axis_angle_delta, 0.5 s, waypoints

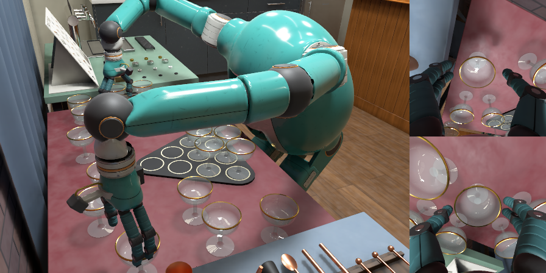R 452 -345 813, 0 1 -100, 91 42 1, 92, tips 0 -55 145, 12 53 146, -12 53 147. L 681 324 841, 0 0 -100, 12 -99 0, 91, tips 0 55 145, 12 -54 146, -12 -53 147. Base. Camera 803 760 1290, -48 -73 -49, -84 54 1

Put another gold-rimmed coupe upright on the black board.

right position: 0.0 0.0 -0.1; gripper: 7.6; thumb: 0.0 0.6 0.0; index: 0.0 -1.0 0.0; middle: 0.0 -0.9 0.0
left gripper: 9.2; thumb: 0.0 0.0 0.0; index: 0.0 0.0 0.0; middle: 0.0 0.0 0.0
